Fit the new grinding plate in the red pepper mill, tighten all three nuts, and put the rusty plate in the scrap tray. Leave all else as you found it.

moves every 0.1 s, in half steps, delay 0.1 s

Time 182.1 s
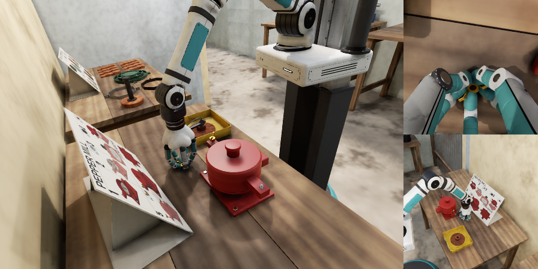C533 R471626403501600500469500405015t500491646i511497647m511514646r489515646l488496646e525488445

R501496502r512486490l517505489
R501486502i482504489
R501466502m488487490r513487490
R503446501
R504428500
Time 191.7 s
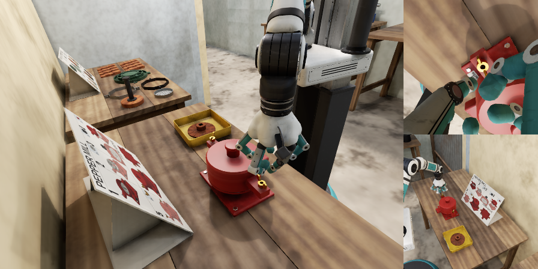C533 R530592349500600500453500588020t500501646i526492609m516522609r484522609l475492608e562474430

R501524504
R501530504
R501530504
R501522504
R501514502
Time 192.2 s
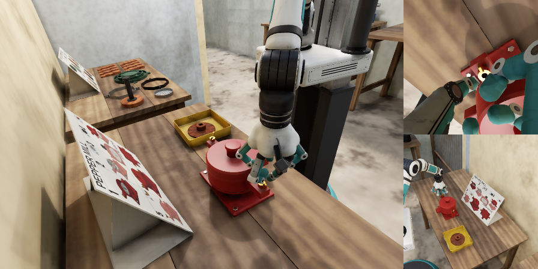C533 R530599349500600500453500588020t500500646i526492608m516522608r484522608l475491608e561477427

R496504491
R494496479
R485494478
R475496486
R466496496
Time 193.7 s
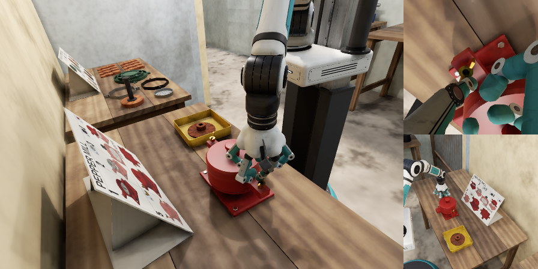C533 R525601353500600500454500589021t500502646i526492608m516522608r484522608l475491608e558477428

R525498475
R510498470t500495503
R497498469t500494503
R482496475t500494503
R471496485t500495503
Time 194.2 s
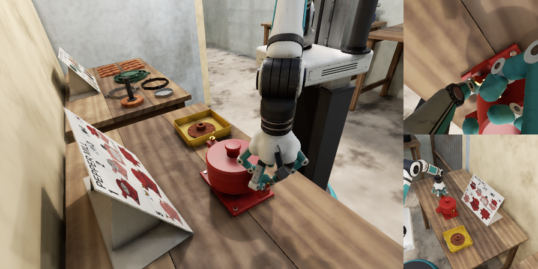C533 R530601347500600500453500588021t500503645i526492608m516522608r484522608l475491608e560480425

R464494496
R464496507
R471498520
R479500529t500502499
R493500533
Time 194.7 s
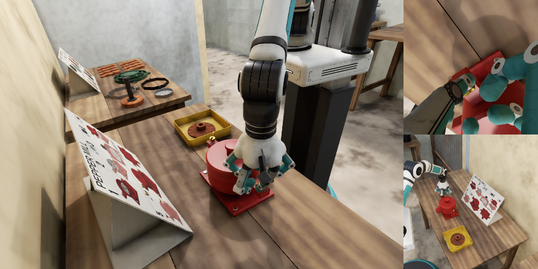C533 R522601346500600500453500588022t500496649i526492608m516522608r484522608l475491608e556482425

R508500533t500504498
R522500530t500504497
R532502522t500505497
R543502511t500504498
R542500499
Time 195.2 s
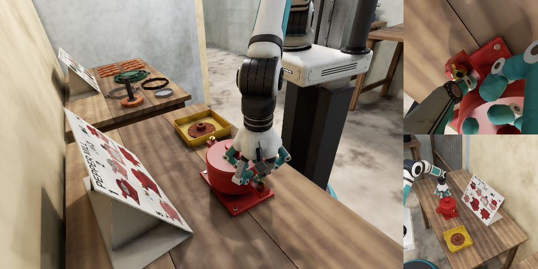C533 R523601353500600500454500589020t500499647i526492608m516522608r484522608l475491608e557477428

R536500488
R527498477t500496502
R512498470
R495498470t500495503
R482496475t500494503
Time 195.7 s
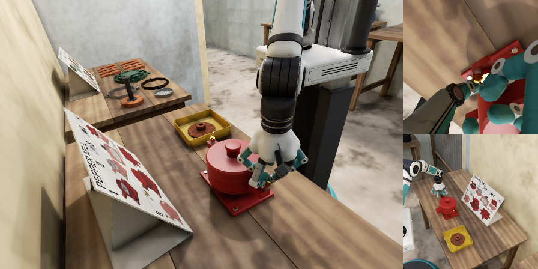C533 R531601349500600500453500588022t500504644i526492608m516522608r484522608l475491608e561479426

R472494483t500495503
R464494496
R462498508
R470498518
R480498527t500502499
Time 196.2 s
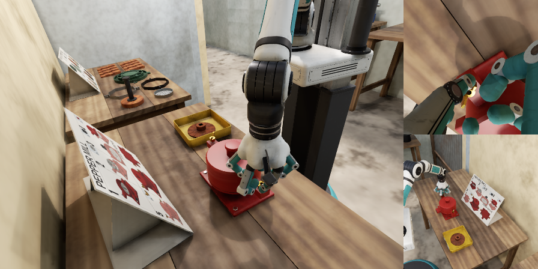C533 R523601345500600500453500588022t500496649i526492608m516522608r484522608l475491608e557483424

R494500534t500503498
R507502534t500504498
R520502529t500505497
R530502523t500506497
R542500514
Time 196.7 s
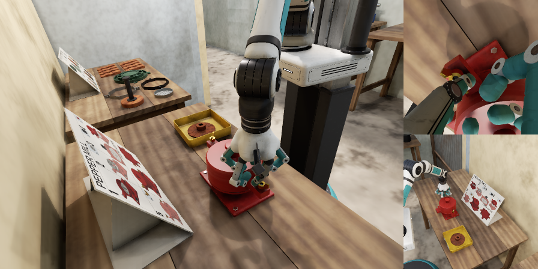C533 R521601352500600500454500589021t500498648i526492608m516522608r484522608l475491608e556479428

R542498499
R538500488
R527500477t500497502
R512498470t500496502
R497496469t500495503
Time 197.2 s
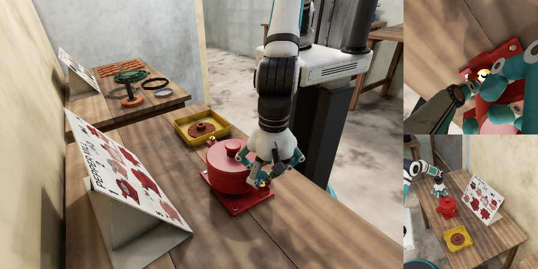C533 R531602350500600500453500588023t500505644i526492608m516522608r484522608l475491608e561478427

R481496479t500495503
R472496489t500494503
R480496497
hold
R499498503
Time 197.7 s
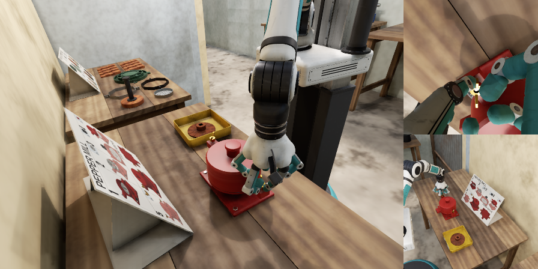C533 R526601345500600500453500588021t500498647i526492608m516522608r484522608l475491608e559482424

hold
R499496503t500501500
R486496503
R474498506t500503499
R472500515
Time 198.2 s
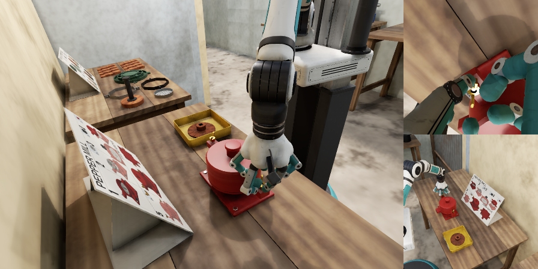C533 R525601345500600500453500588022t500497648i526492608m516522608r484522608l475491608e558482424

R477498524
R490498530
R504500533t500504498
R520502531
R530502523t500504497
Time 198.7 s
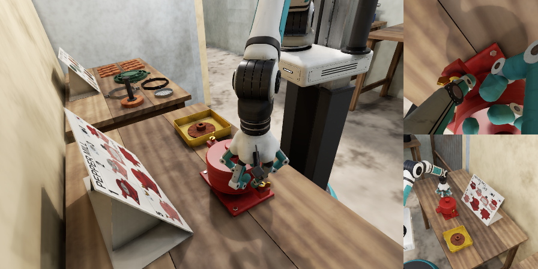C533 R521602351500600500453500588022t500497648i526492608m516522608r484522608l475491608e556480427

R538502511t500503498
R540500500t500503498
R534500489
R527500481t500498501
R516500479t500496502
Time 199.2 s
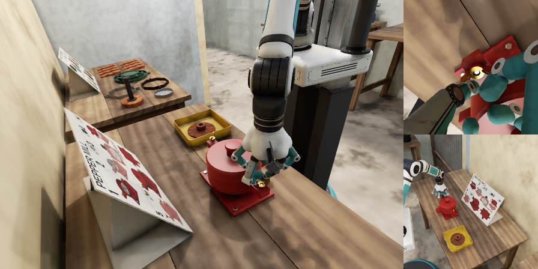C533 R528602352500600500454500589024t500506643i526492608m516522608r484522608l475491608e560477427

R507500485t500495503
R501498487t500494503
R498498488t500494504
R495498487t500493504
R492498490t500494503
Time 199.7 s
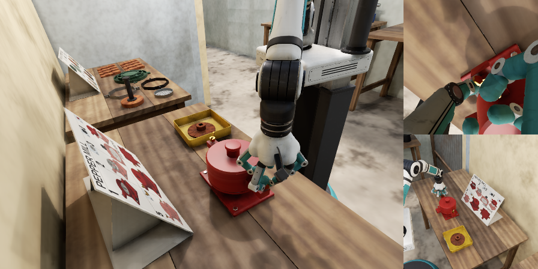C533 R530602347500600500453500588022t500503644i526492608m516522608r484522608l475491608e560480425

R491498493t500495503
R490498495
R489496498
R488498496
R486498497t500498501
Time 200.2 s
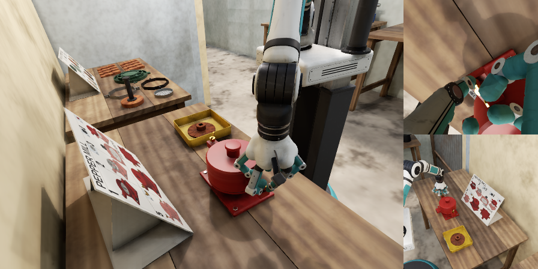C533 R528602346500600501453500588021t500499647i526492608m516522608r484522608l475491608e559482424

R484498498
R482498498
R480498499t500499500
Rt500500499
Rt500502499
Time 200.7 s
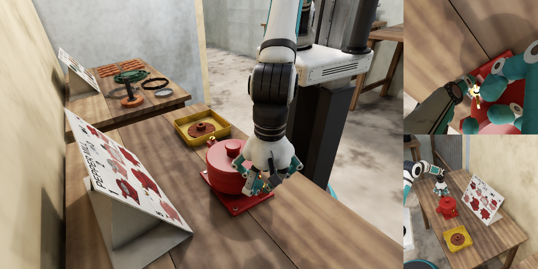C533 R527602345501600501453500588022t500497648i526492608m516522608r484522608l475491608e558483423

Rt500502499
hold
Rt500503498
R495498498t500504498
R502498499
R506492500
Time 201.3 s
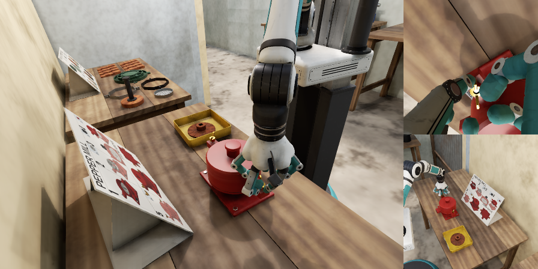C533 R527602345501600501453500588021t500498647i526492608m516522608r484522608l475491608e558483424

R511482500t500504498
R510476503
R504474505
R498464507500494500500t500499501
R494452513500482500500
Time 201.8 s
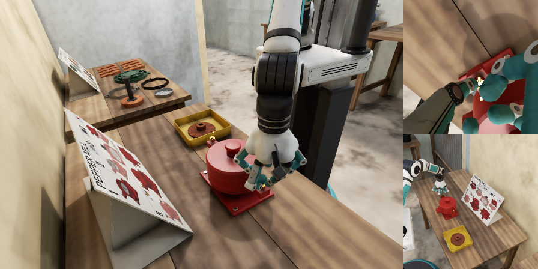C533 R528597345500600500453500588021t500502645i526492608m516522608r484522608l475491608e560480425

R485450529500458500500
R476452543500434500500
R471460552500418500500
R468468557500412500500
R467476560500410500500
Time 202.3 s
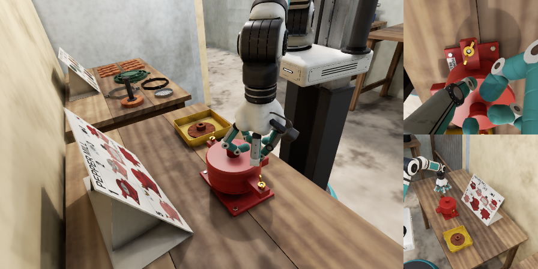C533 R522586355500600500413500550020t500500647i526492608m516522608r484522608l475491608e560471434

R465484560500408500500
R463490561502408499500
R462494562503408501500
R464498563501410502500
R466498562500412500500
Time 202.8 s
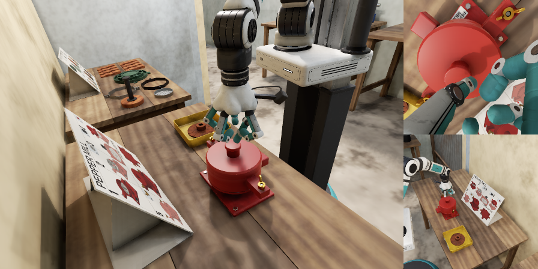C533 R512583371500600500406500466020t500500647i526492608m516522608r484522608l475491608e557464443

R465498560500412500500
R465498560500412500500
R465500560501412502500
R465506559501412502500
R466514558502412499500
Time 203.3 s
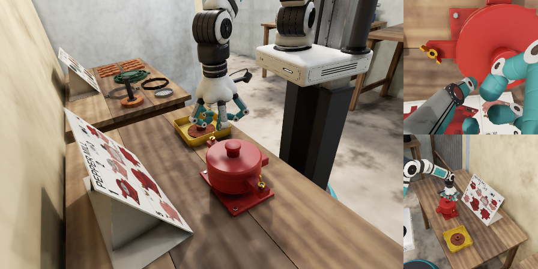C533 R502583388500600499463499407020t500500647i526492608m516522608r484522608l475491608e555460452

R468520555500414500500
R471528554501414502500
R475528546501422502500
R482520532500444500500
R490510519500470500500
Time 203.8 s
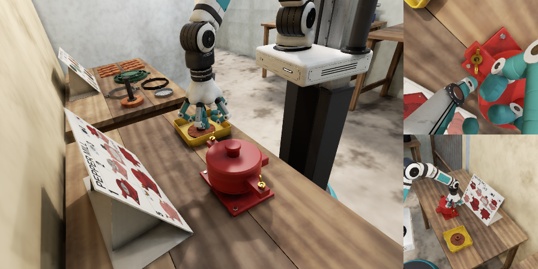C533 R494590401501600500538500407020t500500647i526492608m516522608r484522608l475491608e550461455

R497502510501488502500
hold
hold
hold
R503502507
R504506511
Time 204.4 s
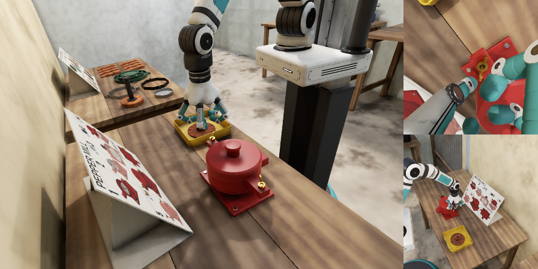C533 R493591403500600500546500411020t500500647i526492608m516522608r484522608l475491608e549461456

R505516513
R504526511
R503532507
R501532504
R501524504
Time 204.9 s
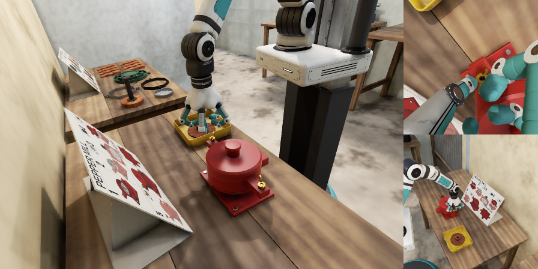C533 R494597405500600500546500411020t500500647i526492608m516522608r484522608l475491608e547463454

R504512505
R512502510
R522496513
R530494510
R534496504
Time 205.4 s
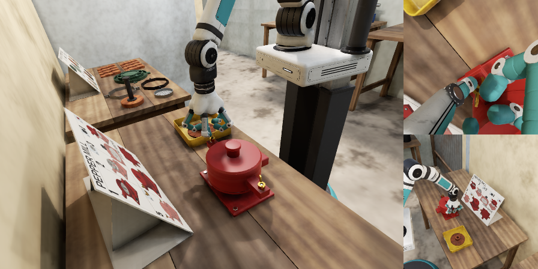C533 R496600406500600500546500411020t500500647i526492608m516522608r484522608l475491608e547463454

R533498492t500500499
R530500482t500501499
R516500475t500503498
R502500471
R486502475t500505498
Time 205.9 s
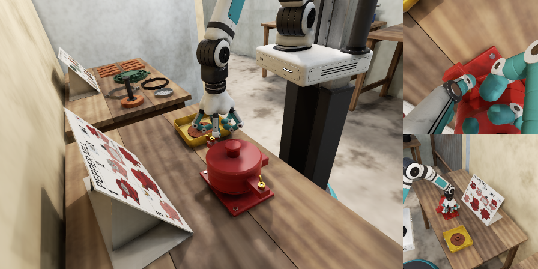C533 R503600403500600500546501411022t500497648i526492608m516522608r484522608l475491608e550462453

R475502480t500505498
R468500489t500504498
R463498499
R464498512
R471500524
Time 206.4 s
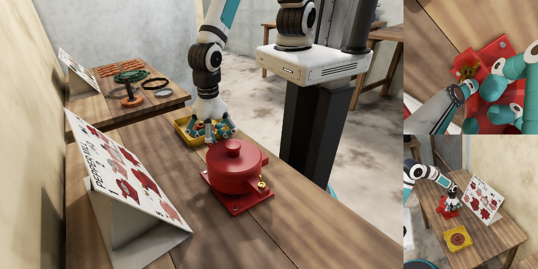C533 R497601398500600500546500411022t500504644i526492608m516522608r484522608l475491608e546466450

R484498532
R498496535t500496502
R512496532t500495503
R523496527t500494503
R532496518t500494503
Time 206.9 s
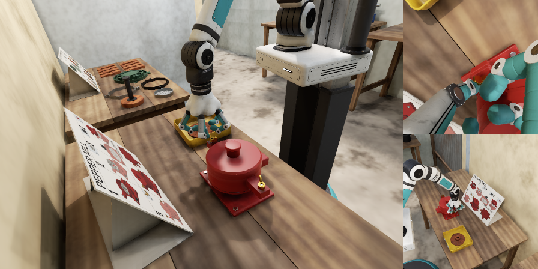C533 R494601405500600500546500411022t500504644i526492608m516522608r484522608l475491608e545464453

R540498508t500494503
R536498495
R530498484
R520500475
R508500471t500502499
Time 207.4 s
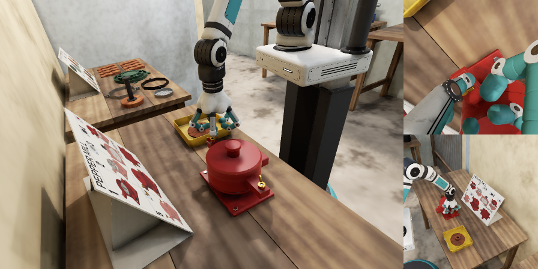C533 R502601405500600500546500411023t500495649i526492608m516522608r484522608l475491608e550462454

R494502472t500503498
R481502477t500504498
R471500485t500504498
R463500493t500503499
R462498506t500503499
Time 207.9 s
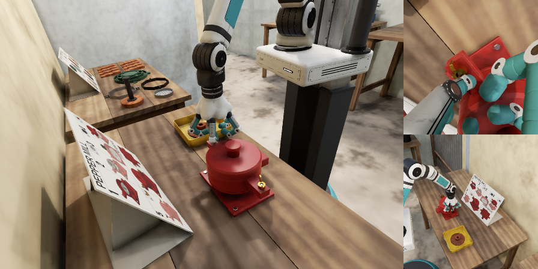C533 R500601399500600501546501411020t500499647i526492608m516522608r484522608l475491608e548465450

R463498516
R473498525t500498501
R489498534
R507496534
R520496531t500494503
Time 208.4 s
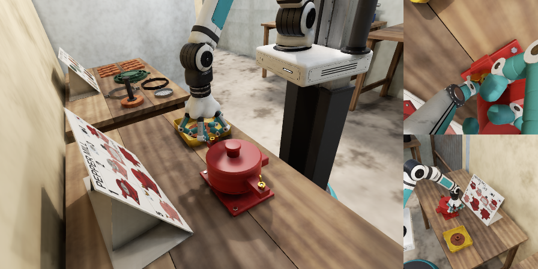C533 R492601403500600500546500411023t500504644i526492608m516522608r484522608l475491608e544465452

R530496523t500494503
R535496512t500495503
R536498499
R534498489
R526500479t500502499
